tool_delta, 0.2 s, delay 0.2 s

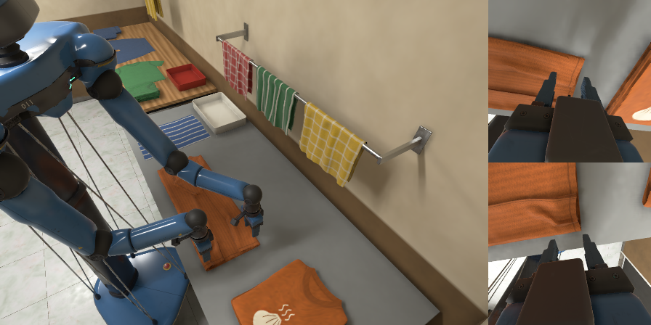R -170 1032 554, 0 100 0, 50 0 -87, 50. L 22 1032 661, 0 100 0, 50 0 -87, 50. Base. Camera 1133, -1 70 72, 100 1 0

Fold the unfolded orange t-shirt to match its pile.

R500500543 L500500544500500500500 B500500500
